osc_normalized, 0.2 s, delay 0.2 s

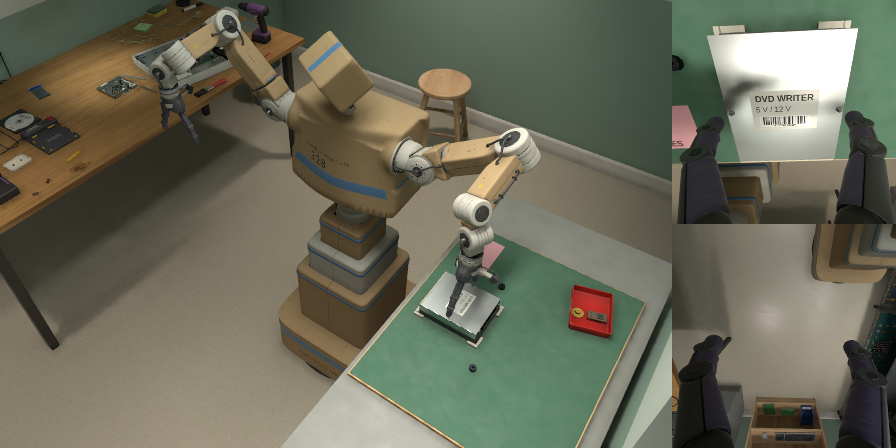R 309 -468 268, 0 0 -100, 0 100 0, 126, tips 0 -74 146, 0 74 147. L 223 533 93, 0 -1 -100, 100 0 0, 126, tips 0 74 146, 0 -74 147. Base. Camera 1236 888 1386, -56 -44 -70, -60 80 -2

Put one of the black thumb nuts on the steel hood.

[0.000, 0.000, 0.000, 0.000, 0.000, 0.000, -1.00, 0.000, 0.000, 0.000, 0.000, 0.000, 0.000, -0.123, 0.056, -0.002, -0.001, -0.001, 0.465, -0.58, 0.000, -0.022, -0.003, 0.000, 0.047, -0.002, 0.000, 0.000, 0.000]
